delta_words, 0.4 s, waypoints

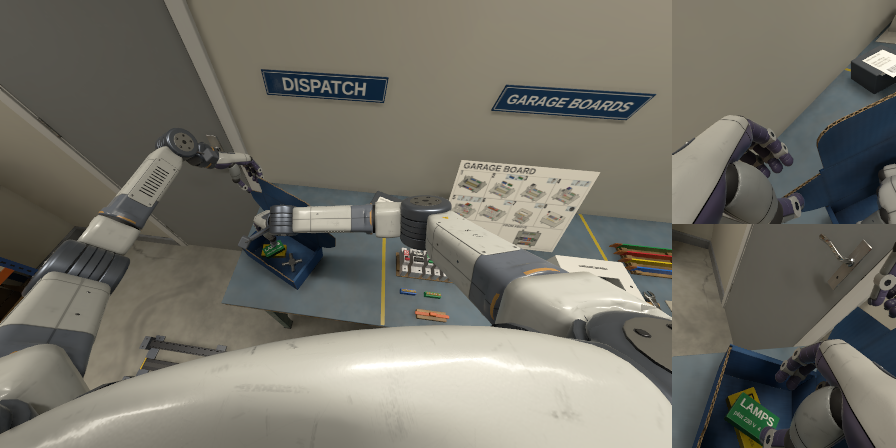R -224 644 368, -10 99 -4, -65 -3 76, 48, tips 15 15 125, 24 78 125, 6 78 125, -10 41 62, -22 40 57. L -262 530 498, 26 95 -17, -56 0 -83, 30, tips 15 -24 124, 21 -69 126, 4 -69 125, -12 -69 122, -28 -72 109. Base. Head -8 57. Camera 761, 0 84 55, 100 0 0

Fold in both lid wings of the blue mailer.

R right 36 up 79 near 24 tipaway 6 ccw 26 close 1t500501500i500500500m500501501r500500502l500500501 L right 0 open 1t500501500i500500500m500501500r500500500l500500500 B500500500 E501500
